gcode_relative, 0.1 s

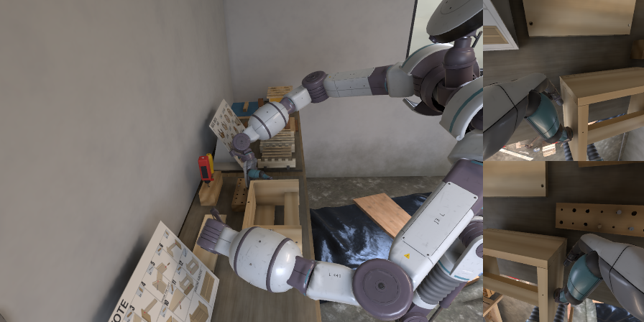R 614 -164 916, -79 55 -28, 32 -1 -95, 39, tips 20 17 153, 21 98 155, 8 54 93. L 616 163 919, -80 -52 -28, -32 -1 95, 39, tips 19 -17 153, 21 -99 154, 8 -54 93. Base. Camera 536 945 1704, 14 -86 -49, -99 -11 -9

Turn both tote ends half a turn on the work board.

T1 G91 G1 X-0.2 Y0.0 Z-4.2 A0.0 B-0.3 C0.0 S39.3
T2 G91 G1 X0.1 Y-0.3 Z-3.9 A0.0 B-0.2 C0.0 S34.7
